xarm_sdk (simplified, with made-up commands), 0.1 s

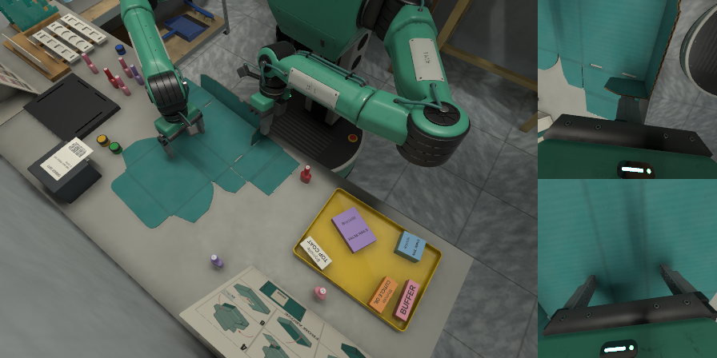R 627 -40 17, 3 0 -100, 100 3 3, 110. L 463 126 61, 30 6 -95, -96 1 -30, 0. Base. Camera 832 481 752, -33 -31 -89, -67 74 -1
right.set_servo_cartesian([627.3, -40.2, 16.6, 178.1, -0.2, 91.9])
right.set_gripper_position(847)
left.set_servo_cartesian([462.6, 125.9, 61.4, -162.8, 3.3, -89.7])
left.set_gripper_position(0)
base.move(0.0, 0.0, 0.0)

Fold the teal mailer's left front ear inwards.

right.set_servo_cartesian([626.4, -39.8, 7.8, 176.8, -0.3, 91.7])
right.set_gripper_position(850)
left.set_servo_cartesian([456.2, 86.1, 57.5, -161.5, 0.4, -90.6])
